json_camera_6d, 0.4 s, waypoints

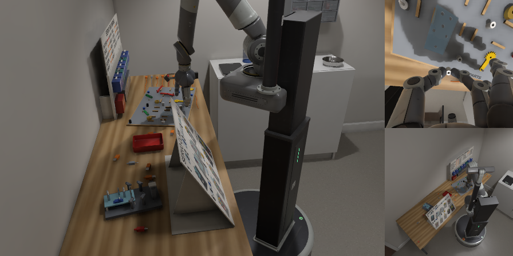R -33 -137 1627, 2 83 55, -21 -53 82, 7, tips 0 -17 176, 30 100 175, 0 13 178, -30 99 175. Base. Camera 1611, -4 -87 -50
{"arm": {"position": [-0.033, -0.137, 1.627], "rotation": [-0.977, 0.133, -0.167, -0.212, -0.534, 0.818], "gripper": 0.007, "thumb": [0.000, -0.017, 0.176], "index": [0.030, 0.100, 0.175], "middle": [0.000, 0.013, 0.178], "ring": [-0.030, 0.099, 0.175]}, "base": [0.000, 0.000, 0.000]}

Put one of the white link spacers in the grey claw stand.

{"arm": {"position": [-0.035, -0.135, 1.622], "rotation": [-0.972, 0.145, -0.185, -0.234, -0.531, 0.814], "gripper": 0.000, "thumb": [0.000, -0.008, 0.172], "index": [0.030, 0.098, 0.176], "middle": [0.000, 0.000, 0.172], "ring": [-0.030, 0.094, 0.176]}, "base": [0.000, 0.000, 0.000]}
